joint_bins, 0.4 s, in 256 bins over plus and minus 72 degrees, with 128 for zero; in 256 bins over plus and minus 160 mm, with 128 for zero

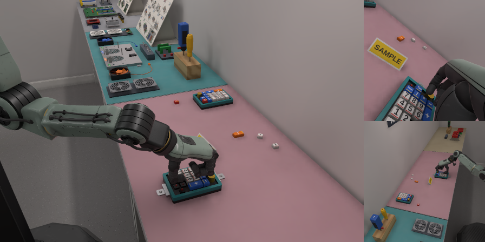R joints 14 11 90 30 -70 -47, 642 -25 43, 9 5 -99, 86 50 11, 34, tips 21 20 134, 21 93 135, 8 52 89, -14 48 80. Torso joints 764. Base. Camera 693 -621 603, -12 83 -54, 99 14 0

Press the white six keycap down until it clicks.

126 131 123 127 130 129 75 128 128 128 128 128 128 128 128 128 128 128 128 128 128 128 128
